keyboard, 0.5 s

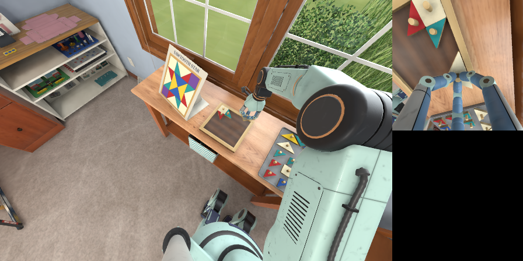R 280 604 390, 1 100 -1, 100 -1 2, 7, tips 0 -11 146, 11 6 146, -10 5 146. Base. Camera 689, 0 90 44, 100 0 0

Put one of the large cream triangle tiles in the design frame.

> a44 f25 w30 x7
